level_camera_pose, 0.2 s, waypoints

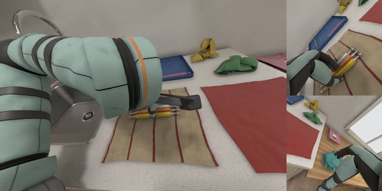R 401 73 -52, 0 100 0, 50 0 87, 81, tips 13 -10 103, 18 89 104, 3 90 105. L -17 223 189, 0 100 0, -5 0 -100, 21, tips 12 -22 104, 18 -57 105, 3 -56 105. Base. Head 32 20. Camera 1158, -13 63 77, 98 21 0
R600518237500600500550500587081t500500500i500500500m500500500 L496556297500600500495500400021t500500500i500500500m500500500 B500500500 E500500

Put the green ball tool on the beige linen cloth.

L496554297500600500496500400022i500501500m500501500 E499501
